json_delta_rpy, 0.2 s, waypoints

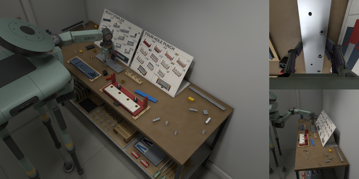R 720 210 19, 0 0 -100, 100 1 0, 68. Base. Camera -123 -926 1201, 48 49 -73, 71 -70 0

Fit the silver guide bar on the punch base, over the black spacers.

{"arm": {"position": {"x": 0.0, "y": 0.0, "z": 28.0}, "rotation": {"roll": 0.0, "pitch": -0.3, "yaw": 0.0}, "grip": 0.48}, "base": {"forward": -0.1, "left": -0.2, "turn_left": 0.0}}
